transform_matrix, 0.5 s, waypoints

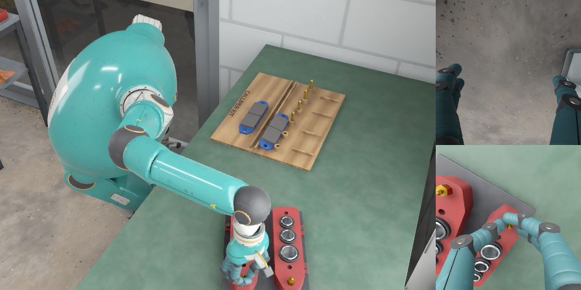R 300 -721 929, 0 0 -100, -91 -40 0, 4, tips 0 -12 145, 12 1 142, -12 18 147. L 85 354 217, 0 0 -100, 0 -100 0, 126, tips 0 75 145, 12 -74 147, -12 -74 147. Base. Camera 191 -1252 1812, 7 73 -68, 100 -10 0
right matrix: 0.404 -0.915 -0.002 0.300 -0.915 -0.404 -0.003 -0.721 0.002 0.003 -1.000 0.929; gripper: 0.004; thumb: 0.000 -0.012 0.145; index: 0.012 0.001 0.142; middle: -0.012 0.018 0.147
left matrix: 1.000 -0.001 -0.002 0.085 -0.001 -1.000 0.005 0.354 -0.002 -0.005 -1.000 0.217; gripper: 0.126; thumb: 0.000 0.075 0.145; index: 0.012 -0.074 0.147; middle: -0.012 -0.074 0.147
base: 0.000 0.000 0.000

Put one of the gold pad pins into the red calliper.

right matrix: 0.490 -0.872 -0.001 0.310 -0.872 -0.490 -0.004 -0.699 0.003 0.002 -1.000 0.954; gripper: 0.023; thumb: 0.000 -0.021 0.145; index: 0.012 0.019 0.147; middle: -0.012 0.021 0.146
